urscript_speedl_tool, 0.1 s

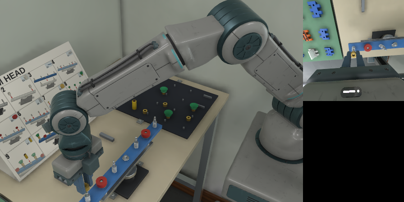R -149 585 433, 2 100 -1, 52 0 86, 16. Base. Camera 738, 1 60 80, 100 -2 0

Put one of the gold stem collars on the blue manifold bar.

speedl(in_tool([0.000, 0.000, 0.000, 0.00, 0.00, 0.00]), a=5)
rq_move(255)
set_base([0.000, 0.000, 0.00])
